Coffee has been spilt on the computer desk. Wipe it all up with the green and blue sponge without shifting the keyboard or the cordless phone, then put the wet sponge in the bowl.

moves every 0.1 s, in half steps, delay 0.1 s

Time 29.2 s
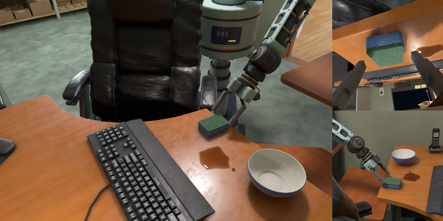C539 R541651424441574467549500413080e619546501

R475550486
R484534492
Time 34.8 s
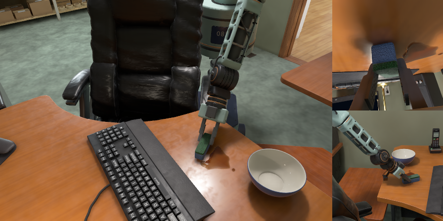C539 R525658397471573438590500457028e570544489

R524506485
R541506478
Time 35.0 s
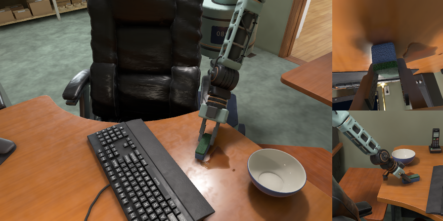C539 R526658396471573438590500457028e571544489

R550504474
R552506473
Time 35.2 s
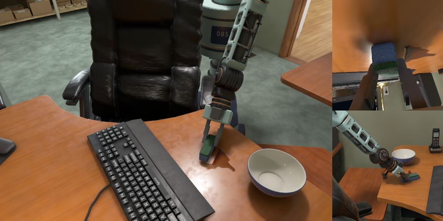C539 R530658394471573438590500457028e574545489

R554504472
R554504472
